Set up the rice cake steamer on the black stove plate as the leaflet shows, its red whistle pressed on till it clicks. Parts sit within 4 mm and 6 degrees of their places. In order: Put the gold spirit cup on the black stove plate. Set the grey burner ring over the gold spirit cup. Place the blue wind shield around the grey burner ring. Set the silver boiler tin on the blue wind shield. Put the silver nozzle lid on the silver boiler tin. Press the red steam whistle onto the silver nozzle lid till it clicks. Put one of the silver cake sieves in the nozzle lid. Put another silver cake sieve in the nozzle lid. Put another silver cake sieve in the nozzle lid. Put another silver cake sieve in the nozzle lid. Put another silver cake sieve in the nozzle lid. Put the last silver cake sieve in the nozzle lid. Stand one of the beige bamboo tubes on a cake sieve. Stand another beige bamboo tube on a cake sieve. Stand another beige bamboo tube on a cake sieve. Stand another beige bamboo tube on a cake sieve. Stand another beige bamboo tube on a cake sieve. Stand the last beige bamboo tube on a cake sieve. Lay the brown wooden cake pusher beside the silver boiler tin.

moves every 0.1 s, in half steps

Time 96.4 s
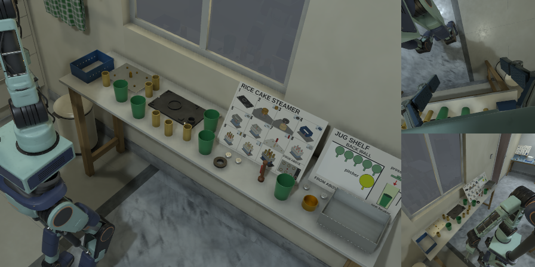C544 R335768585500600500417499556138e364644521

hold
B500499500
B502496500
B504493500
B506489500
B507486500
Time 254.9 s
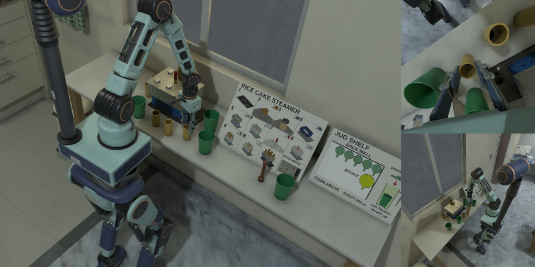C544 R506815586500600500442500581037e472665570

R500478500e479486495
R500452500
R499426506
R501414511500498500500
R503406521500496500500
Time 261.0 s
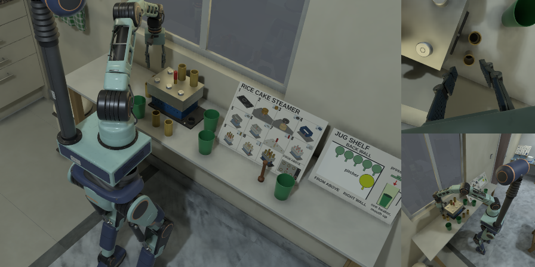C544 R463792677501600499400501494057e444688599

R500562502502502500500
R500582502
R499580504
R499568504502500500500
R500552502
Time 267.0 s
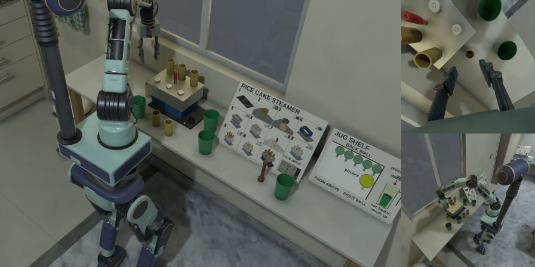C544 R456776663500600500409500458057e443669584

R492562500
R498546500
R500522498
hold
R500498500
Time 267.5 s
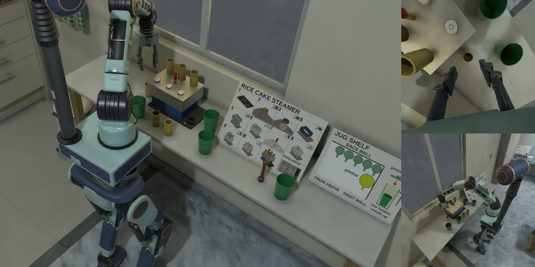C544 R454785663500600500410500457057e442672587

hold
R500516502
R500542500e494518517
R500566500
R500582500500498500500
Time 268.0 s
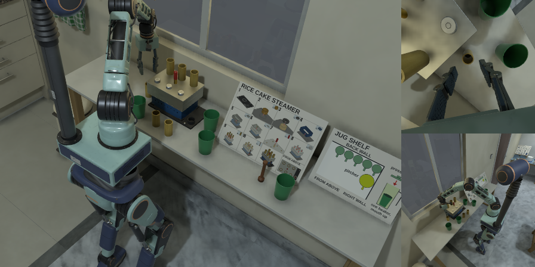C544 R454793663500600500410500457057e442676590

R502588500
R502582500
R500568500
R500554500
R500532500
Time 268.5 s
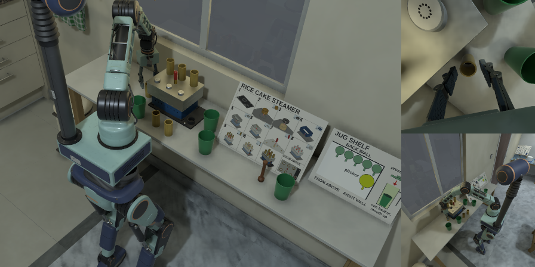C544 R455813663500600499410500456057e443686598

R500512500
hold
R500500500
R500500500500500500460
R500500500500500500460
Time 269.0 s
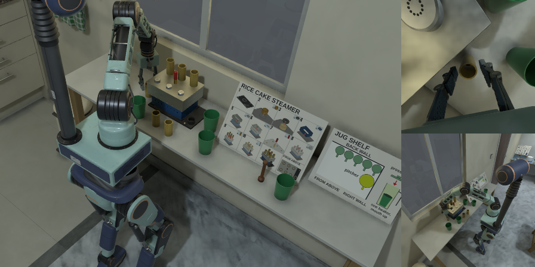C544 R455815663500600500410500456052e443687598

R500500500500500500460
R500500500500500500460
R500500500500500500490
R500500500500500500490
R500500500500500500490
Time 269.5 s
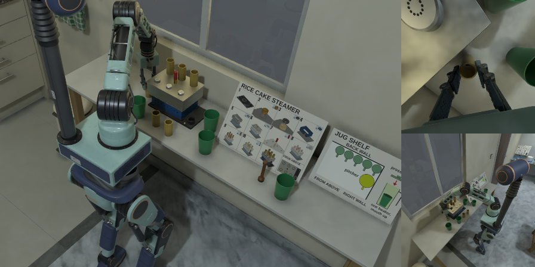C544 R455815663500600500410500456037e443687598

hold
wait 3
R500474500
R500446500
R500418500
R500406498
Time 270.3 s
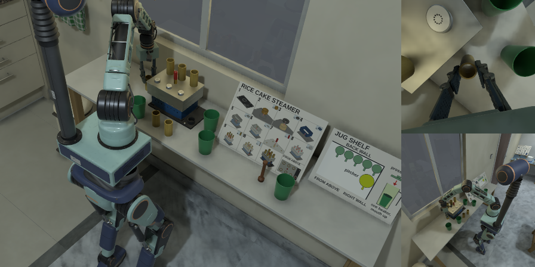C544 R455802663500600500410500456037e443681594

R500394500
R500392498
R506392491
R513394483e497454456
R524410465e500454451
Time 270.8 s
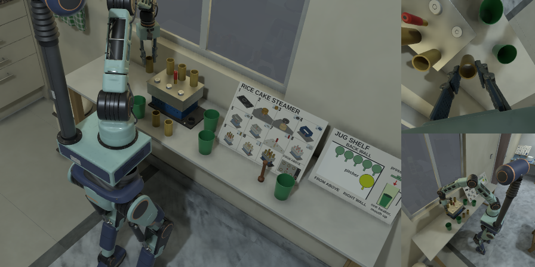C544 R457773660500600501410500456037e442667583

R529432450e506456446
R532464446
R528492456
R516506477
R506504493
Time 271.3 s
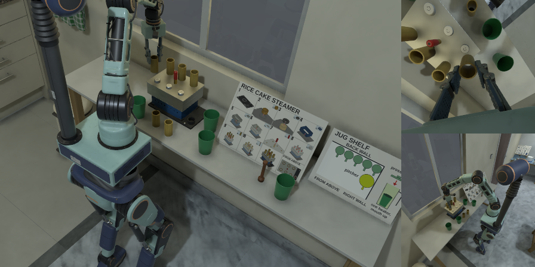C544 R463767650500600500410500456037e444659572

hold
hold
R512516478
R523530460
R521532466
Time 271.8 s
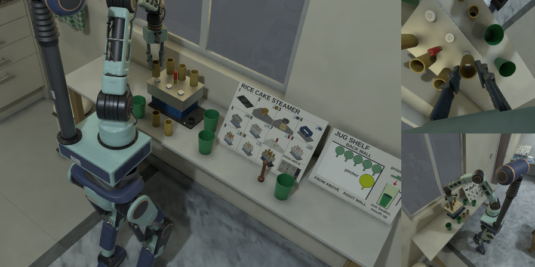C544 R466771644500600500410500456037e445658571

R513530483
R503528495
R500522500
R500516500
R500514500
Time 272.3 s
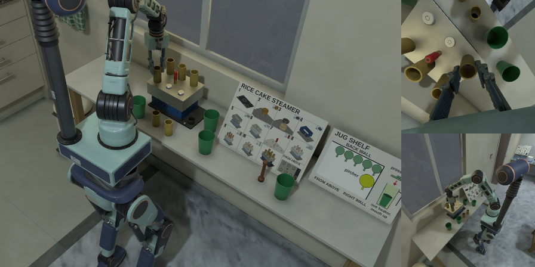C544 R467777643500600500410500456037e446660572

R500510500
hold
hold
R500504500500500500516
hold
hold
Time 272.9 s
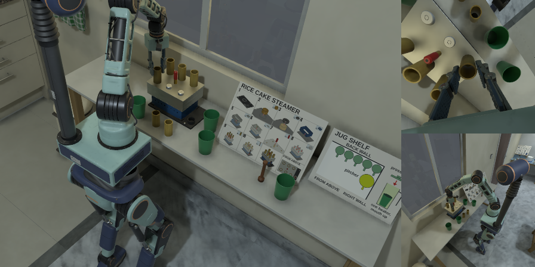C544 R467778643500600500410500456045e446660573

hold
hold
hold
R500486500
R500462500
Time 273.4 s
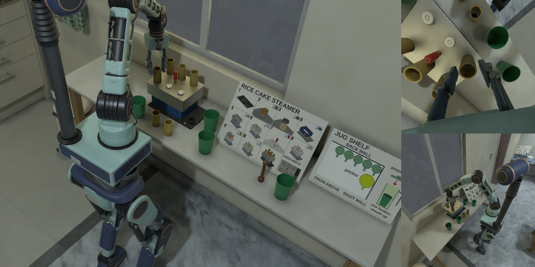C544 R467777643500600500410500456053e446660572

R500448492
R501452480
R503468457500500500504
R506484429
R507506409
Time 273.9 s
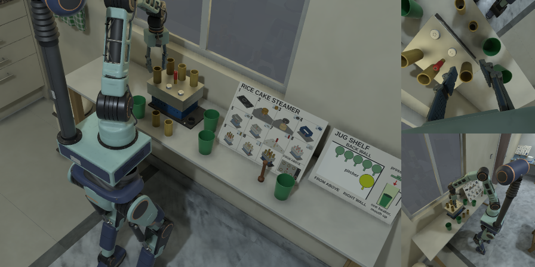C544 R468767632500600501410501456057e445653561

R505530402
R505554408
R504572419
R504586435
R501598455
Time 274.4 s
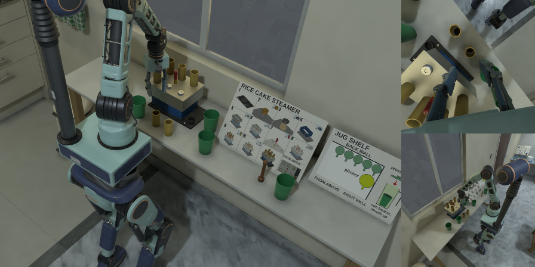C544 R469785610500600501410500456057e446650554

R501592473
R502578486
R500554494
R500524498e501512521
Re494502507
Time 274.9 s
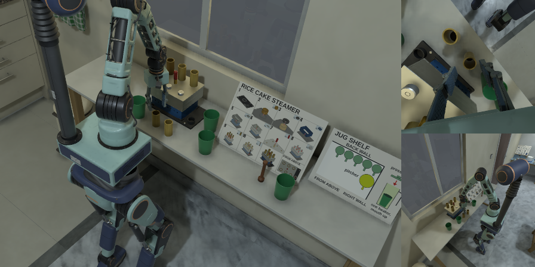C544 R469801607500600500410500456057e450656565

hold
R500500500
R500512502
R498532501
R495546503
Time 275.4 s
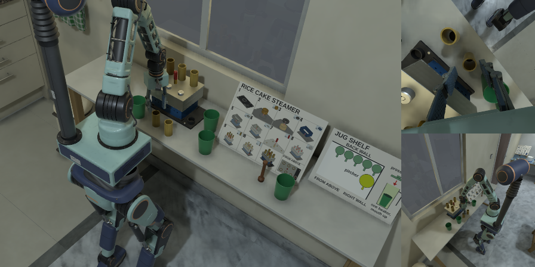C544 R469805607500600500410500456057e450657568

R493552502
R494546500
R498538500
R500524500
hold
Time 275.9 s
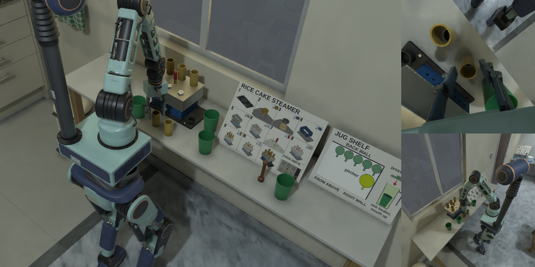C544 R468815608500600500410500456057e453664577

hold
R500500500500500500460
R500500500500500500460
R500500500500500500460
R500500500500500500460
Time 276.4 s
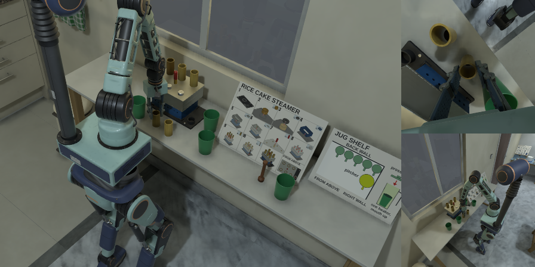C544 R468815608500600500410500456038e453664577

R500500500500500500490
R500500500500500500490
R500500500500500500490
hold
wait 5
R500476500
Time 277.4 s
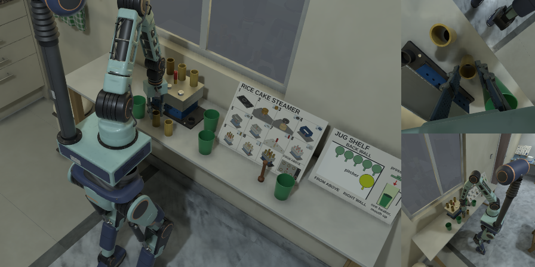C544 R468814608500600500410500456037e453664577

R500450500
R501426502
R502412507500502502500
R507402512500506502500
R512398519498508500500
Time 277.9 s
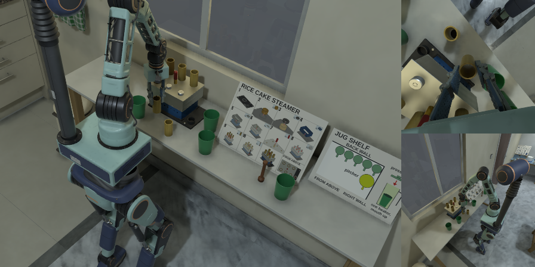C544 R469791610500600501409500459037e448653561

R515400529498510500500
R520406536498514500500
R527410548500520500500
R532422560500524500500
R534444567500528500500
